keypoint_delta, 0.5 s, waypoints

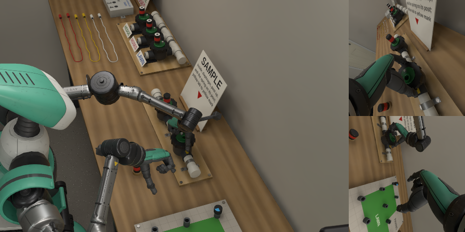R -1 1071 853, 41 87 -28, 56 0 83, 56, tips 15 -2 124, 15 95 125, 6 43 74, -10 40 66, -21 39 59. L 68 1228 1175, 0 100 0, 31 0 -95, 89, tips 15 7 124, 24 -95 125, 6 -99 125, -10 -40 65, -22 -39 59. Base. Camera 1317, 2 69 72, 100 -3 0

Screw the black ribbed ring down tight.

R500500500497500496502500504t500500500i500500500m500500499r500500500l500500499 L499501500422501528579500473t501477503i500514501m500514500r500500496l501500496 B500500500
